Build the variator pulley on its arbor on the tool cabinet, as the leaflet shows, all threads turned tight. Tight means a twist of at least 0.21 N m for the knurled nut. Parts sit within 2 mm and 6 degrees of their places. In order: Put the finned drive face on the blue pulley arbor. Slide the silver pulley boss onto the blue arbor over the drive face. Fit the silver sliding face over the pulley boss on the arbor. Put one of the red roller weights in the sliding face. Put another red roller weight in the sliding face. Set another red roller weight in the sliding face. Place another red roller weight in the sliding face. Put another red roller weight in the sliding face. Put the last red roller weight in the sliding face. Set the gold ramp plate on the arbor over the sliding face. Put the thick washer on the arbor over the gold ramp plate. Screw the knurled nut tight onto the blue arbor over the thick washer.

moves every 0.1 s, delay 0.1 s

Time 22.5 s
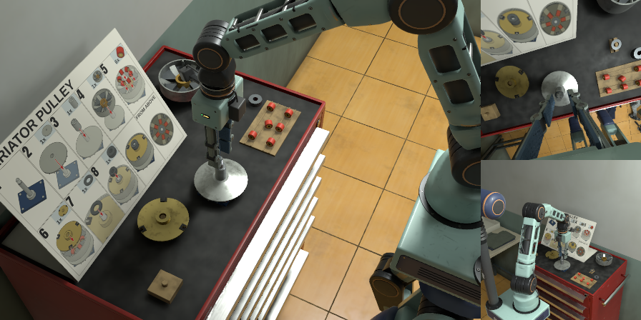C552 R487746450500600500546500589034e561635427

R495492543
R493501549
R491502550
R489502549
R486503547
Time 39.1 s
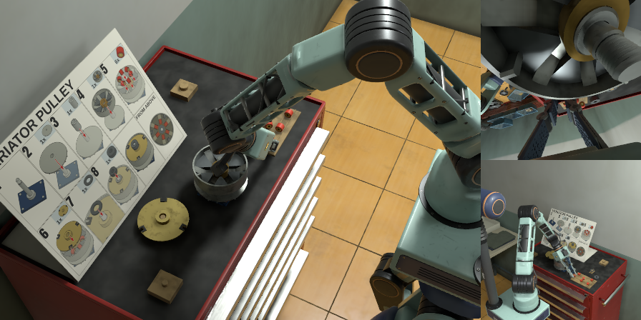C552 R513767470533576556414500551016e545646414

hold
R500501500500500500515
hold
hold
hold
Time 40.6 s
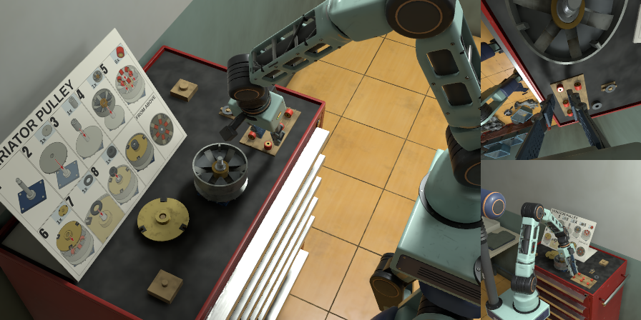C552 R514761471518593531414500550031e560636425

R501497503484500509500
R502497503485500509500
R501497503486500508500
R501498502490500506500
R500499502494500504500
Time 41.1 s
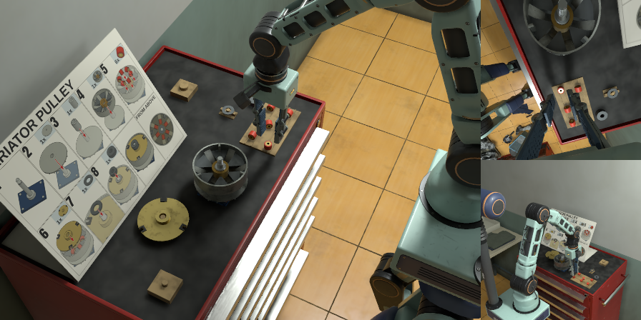C552 R515759473502600504414500551031e570632435

hold
hold
hold
R500497500
R500496500501500499500
R500498499505499496500
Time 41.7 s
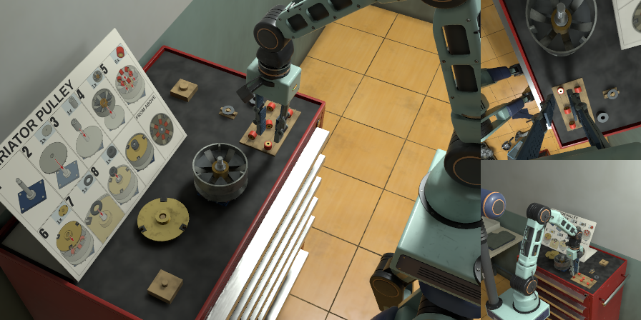C552 R515759473500600500414500551031e572632436

R499501497510499494500
R498503496513500493500
R498503496514500492500
R498503496513500492500
R497504496513500492500
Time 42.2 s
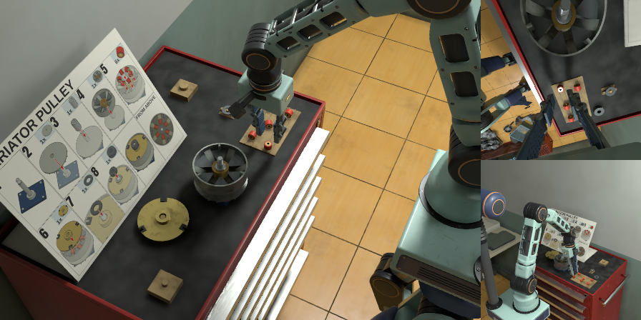C552 R514759471511598518413500550031e567633431

R498504497513500492500
R498503497513499493500
R498503497514499493500
R498503496513499493500
R498502497509500495500e484511483
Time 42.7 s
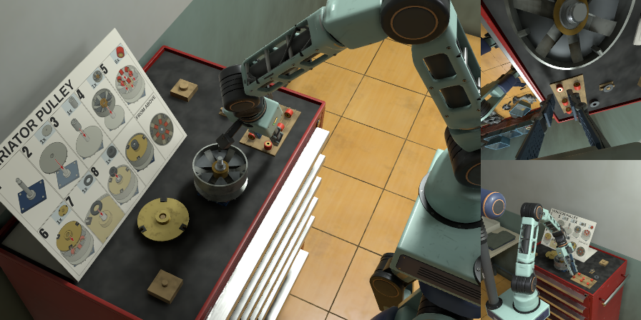C552 R513760470524588542413500549031e557638422

R499501499505500497500
R500501500
R500502500
R500502500500500500500
hold
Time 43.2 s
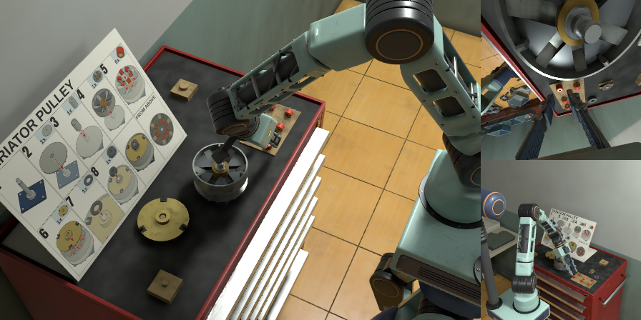C552 R512761469528582550413500549031e552641417

hold
R501504500
R501508501
R501510501
R500510501
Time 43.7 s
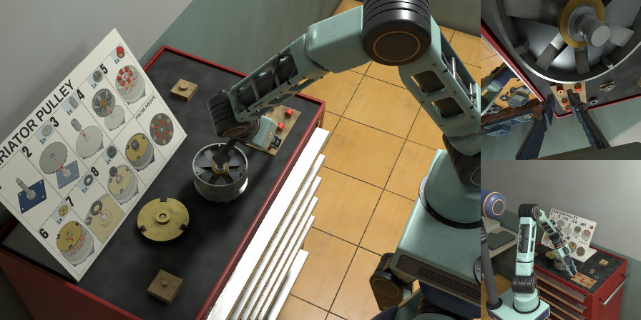C552 R512763469528582550413500549031e551642417

R500510501
R501509501
R500507501
R500504501
hold
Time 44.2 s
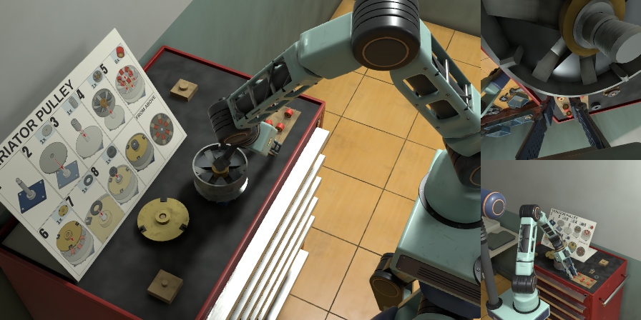C552 R512768470528582550413500549031e548644417

R500502500500500500477
hold
hold
hold
hold
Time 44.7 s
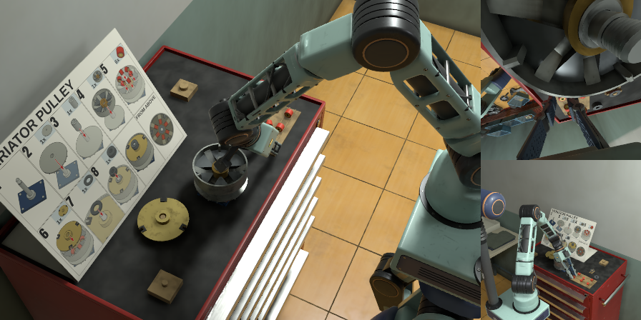C552 R513768469529582550413501549023e548644417

hold
hold
hold
R499492501
R499483501499500501500
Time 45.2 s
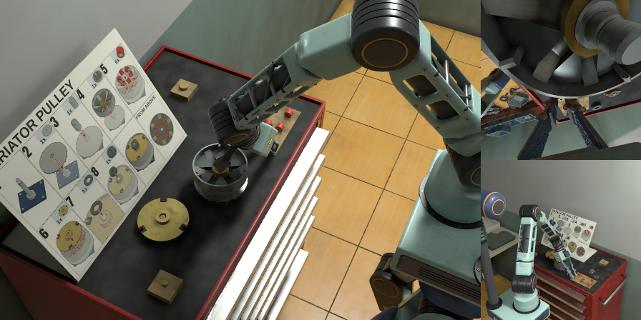C552 R513768470528582550413500549017e548644417

R500482501494503504500
R501485500489506508500
R502498502486507509500
R501501502485507509500
R502500501486507510500
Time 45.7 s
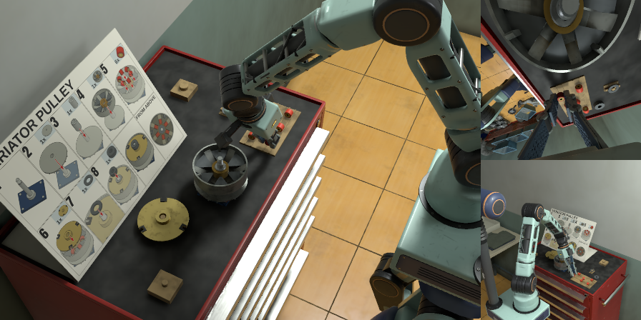C552 R513764470522592533417500556016e556638424

R502500502486507511500
R502500502486507511500
R502500502486506511500
R502500501487506511500
R502499501487507511500
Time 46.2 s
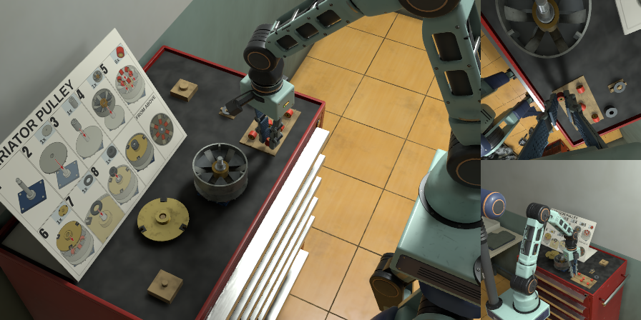C552 R514764471505600506425500566016e566634434

R502499502487507512500
R502500502488507512500
R502500502488507512500
R502499502488507513500
R502499502489507514500
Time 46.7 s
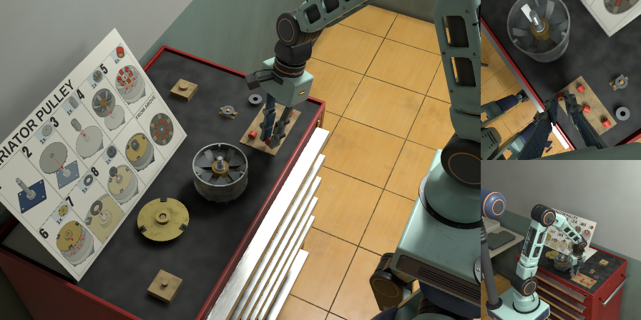C552 R515764472482597484435501576016e574632443

R502499502490507514500
R501500502490506514500
R501499502490506514500
R502499503490507514500
R502500502491506514500
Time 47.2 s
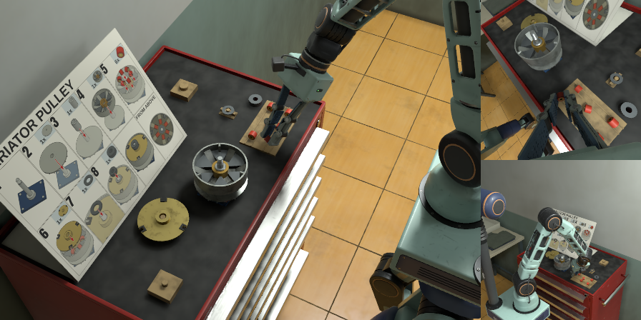C552 R516763473455584470445500583016e582633452

R501507502494504509500
R500514501
R499513500
R500507499
R500502500
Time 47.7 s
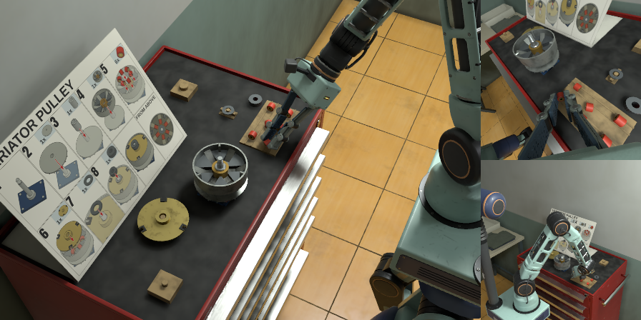C552 R517768473445576467449501586016e583637462

R500501500501500500515
hold
hold
hold
R500498500
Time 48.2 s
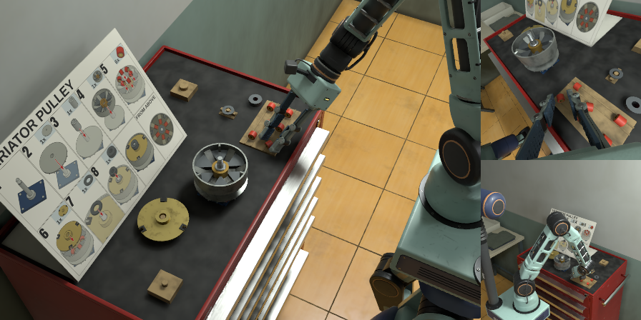C552 R517768473445577468449500586031e583638463

R500488499
R500479499500500499500
R499483498503500493500
R498493498507500488500
R497497498509499485500
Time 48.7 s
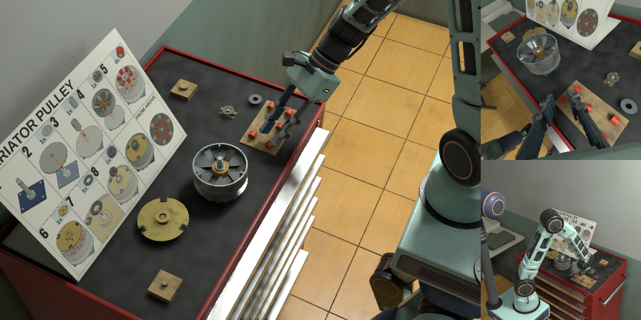C552 R516762473450581470449500586031e584634455

R497498498509500485500
R497498499509500485500
R497498498509500485500
R497498499509501485500
R497498498509501485500
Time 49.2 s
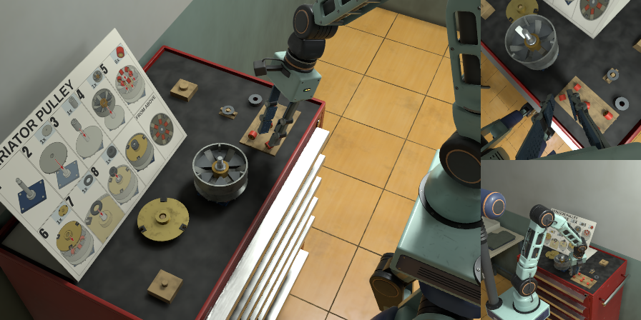C552 R515760472475596485449500586031e580631443

R497498498509500485500
R498498498509500485500
R499498500506500489500
R499499500503500494500
R500500501502501498500
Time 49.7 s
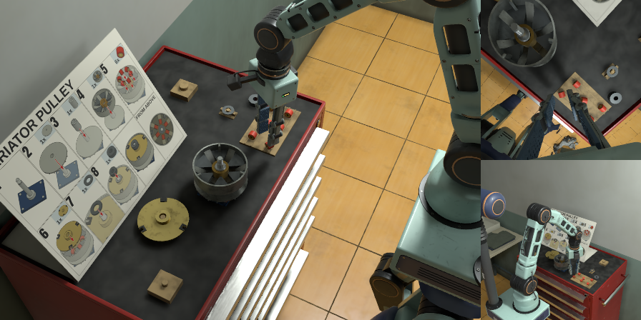C552 R514759471499600499449500586031e572632437

R500500500
R501500499500500500500
hold
R500500501
R500500504
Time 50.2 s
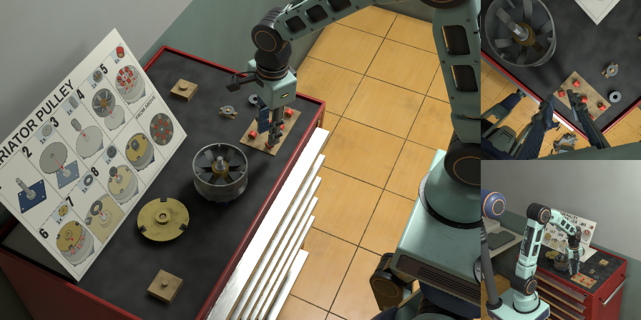C552 R514759471500600500449500586031e571632436

R500500507500502500492
R500500506500510500500
R500500502499521500500
R500500500499535500500
R500501500500545500500
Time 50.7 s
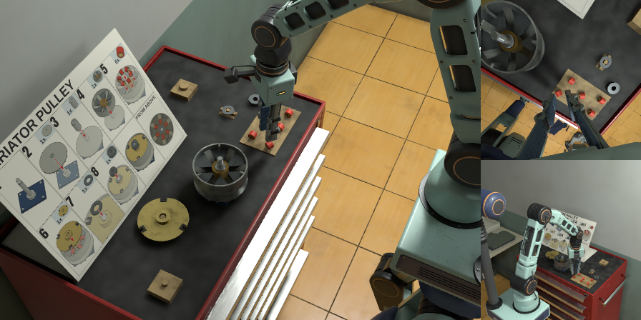C552 R514759474500600500470500595023e570632437

R500501500500549500500
R500500500500549500500
R500500500500550500500e494501490
R500500499500548500500
R500500499499539500500
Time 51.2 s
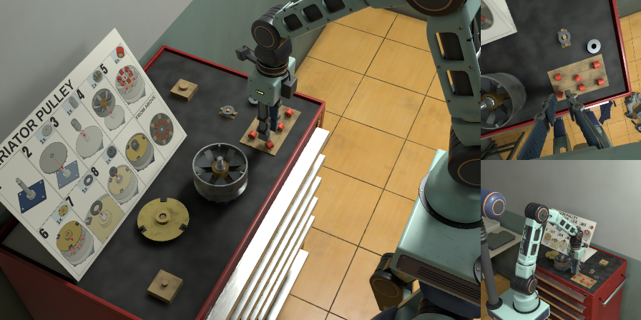C552 R514759474500600500557500582023e568633433

R501501500499529500500
R500503501500515500500
R500506500
R500506500
R500505500500500500500
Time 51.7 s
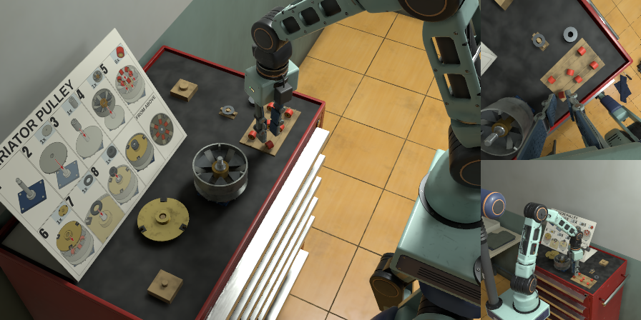C552 R514761473500600500583500556023e566633431

R500504500
hold
R500501500
hold
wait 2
R500505500500498500500
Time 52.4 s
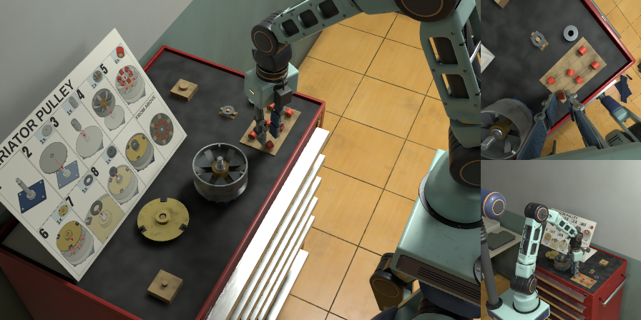C552 R514762473500600500583500556023e565634432

R500509501500496500500
R499510501
R499508500
R500505499
R500503500
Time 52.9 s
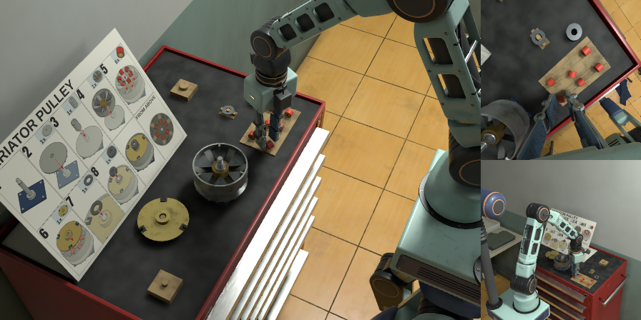C552 R514766474500600500581500559023e563635433

hold
hold
R500499500500500500483
hold
R500500500
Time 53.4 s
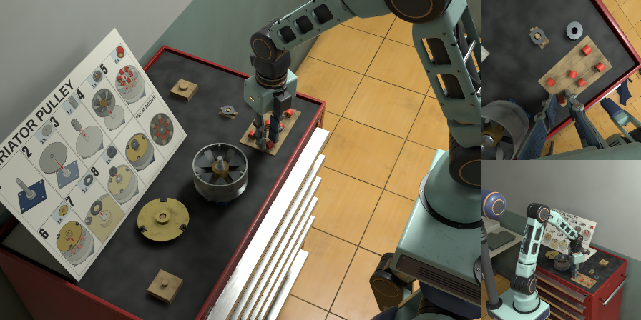C552 R514767474500600500581500559020e562636433

hold
hold
hold
hold
hold
R500493500500503500500
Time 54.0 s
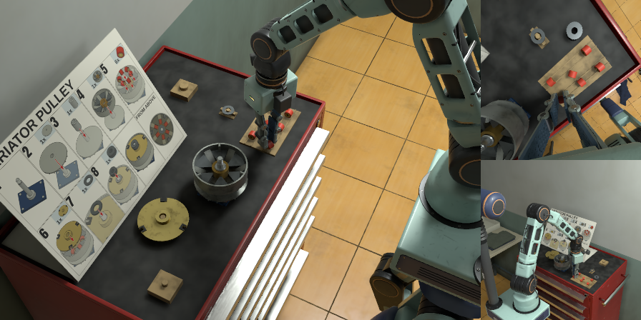C552 R514767474500600500581500559013e562636433

R499487499500507500500
R498484498500512500500
R496485496500516500500
R494485494500517500500
R491485492500517499500
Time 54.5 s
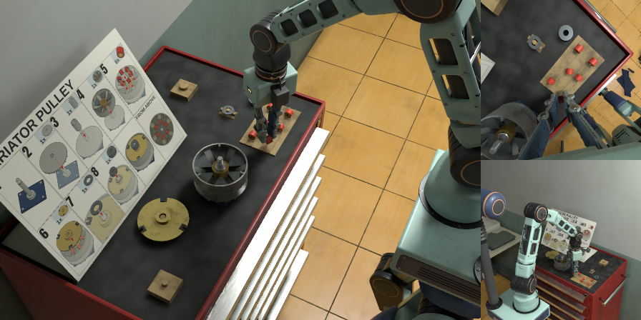C552 R513761473500600500589500545013e565634430

R488485489499518499500
R486485488499518500500
R484485486500517500500
R482485483500517500500
R480486481500518500500
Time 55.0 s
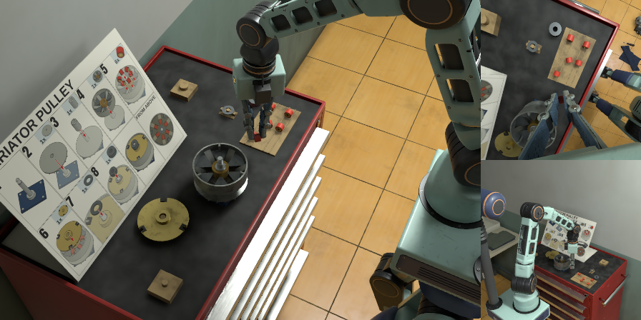C552 R506752467500600500599500513013e566633426

R479487481500518500500
R480489482500518500500
R482491484499517500500
R486495488499517500500
R490499492500517500500
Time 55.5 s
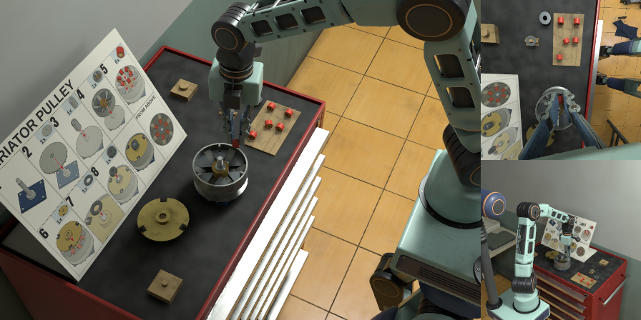C552 R495746457501600500598499480013e564634421

R494502494500516500500
R497504496500515501500
R498505499500509501500
R499505500500503500500e496503496
R500504500
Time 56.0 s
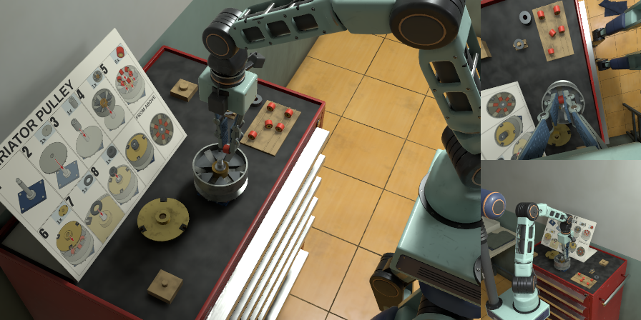C552 R492747454500600500589500454013e561635418

hold
R500501500
hold
hold
hold
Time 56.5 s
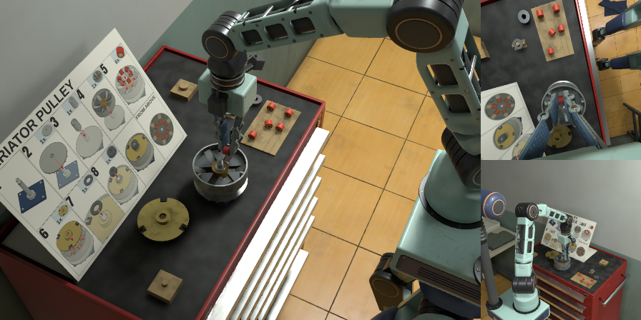C552 R492748455500600500589500454013e560636418

R500504500
R500509500
R500511500
R499510500
R499508501
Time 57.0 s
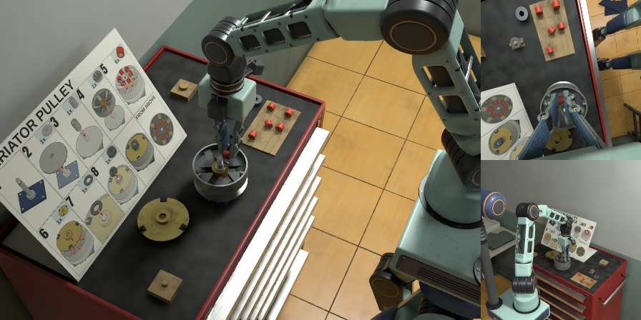C552 R492752454500600500589500454013e559637418

R499507501
R499507501
R500508500
R500506500
R500504500
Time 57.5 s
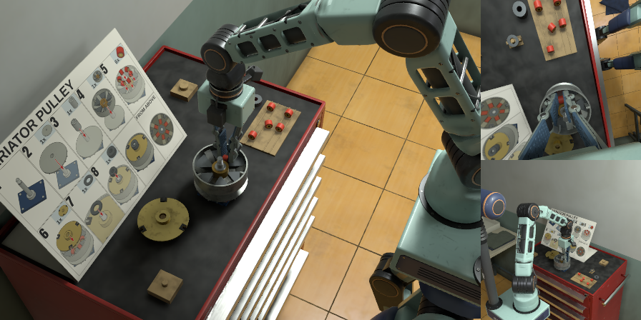C552 R491756455500600500589500454013e556638418

hold
hold
hold
R500501500500500500510
R500501500500500500504
hold
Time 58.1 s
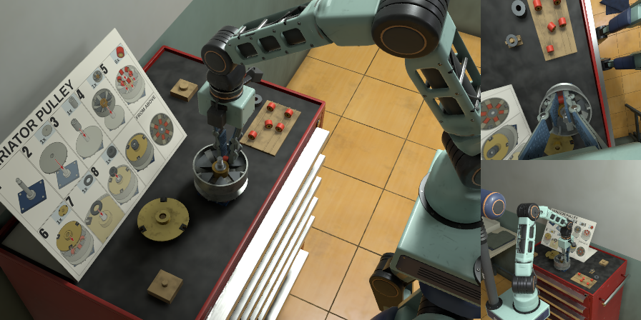C552 R491756455500600500589500454016e556639418

hold
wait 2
R500490500
R500480500500501500500
R501478502500508500500
R503484505500514500507
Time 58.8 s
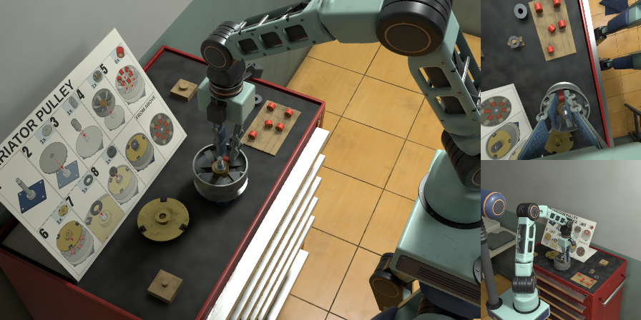C552 R491752455500600500589500454017e558637418

R506490510500517500500
R509493514500518500500
R513497520500518500500
R516501525500517500500
R520505530500517500500
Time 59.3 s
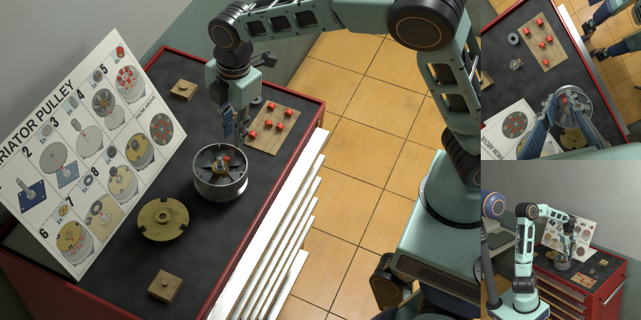C552 R495747461500600500571500429024e561636418

R521507534500517500500
R522510535500517500500
R521512533500517500500
R519514529500518500500
R516514524500518499500
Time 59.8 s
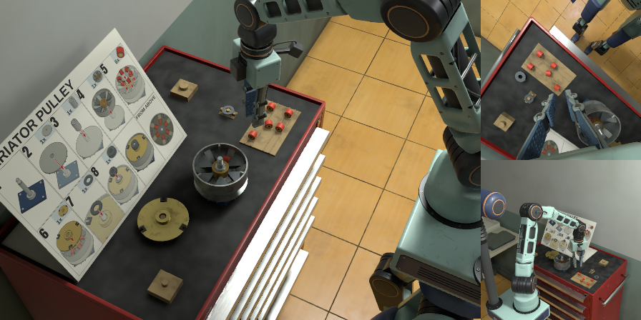C552 R507751478500600500544500410024e560636424

R512515519500517499500
R509515514501517500500
R506514509501515500500
R503513504500513500500
R500510502500507500500
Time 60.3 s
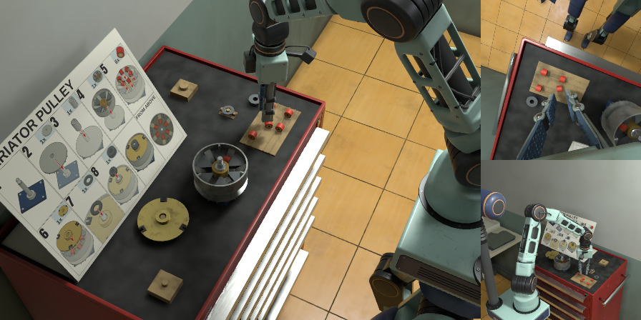C552 R513759488500600500514500401024e554640427

R500506500
R500503499500500500500
R500502499
hold
hold
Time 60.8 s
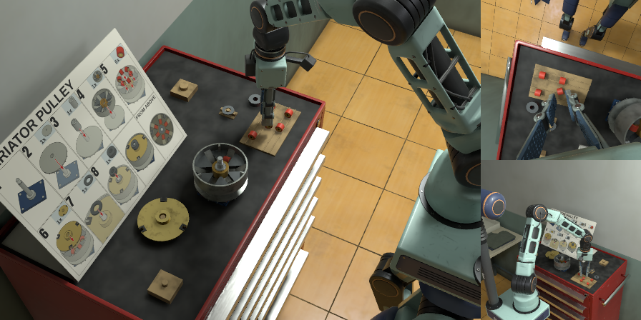C552 R513762488500600500507500400024e552641428

hold
R500505500500499500500
R500509500
R500510500500499500500
R500508500
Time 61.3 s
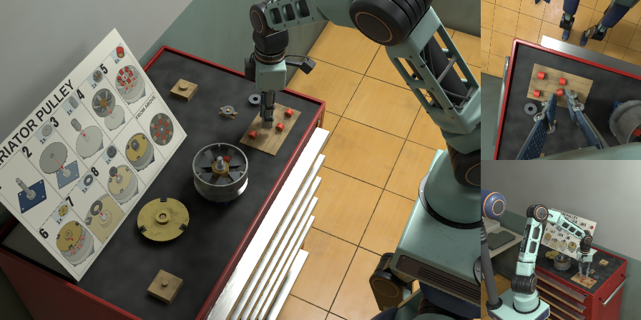C552 R513765488500600500508500400024e551642428

R501506500
R500503500
hold
hold
R500500500500500500483
hold
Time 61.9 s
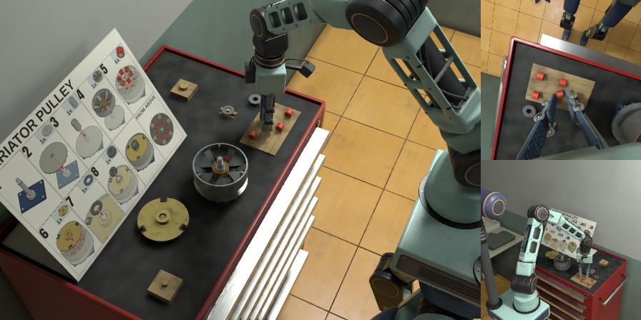C552 R513767488500600500509500400024e550643429

hold
hold
hold
hold
hold
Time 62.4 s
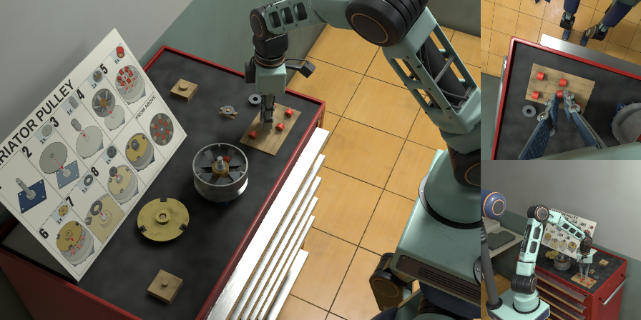C552 R513767488500600500509500400013e550643429

hold
R500491499500497500500
R498481497500493500500
R495476490500488500500
R490476483500485500500
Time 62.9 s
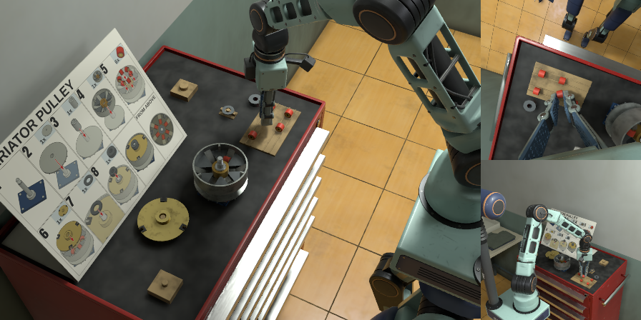C552 R513762487500600500516500401013e552641428

R484478474500484500500
R480481467500484500500
R479484463500483500500
R479486464500483500500
R479487465500484500500e503498487
